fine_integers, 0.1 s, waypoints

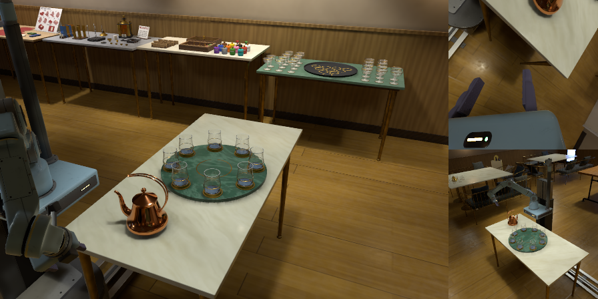R 547 -257 188, -9 63 -77, 60 66 46, 72. Base. Camera 1137 -736 827, -34 81 -47, 92 39 0
54670,-25654,18806,-8182,-25833,-8680,7200,0,0,0

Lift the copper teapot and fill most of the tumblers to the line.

55147,-21003,18318,-11631,-22156,-8744,7111,1,55,3
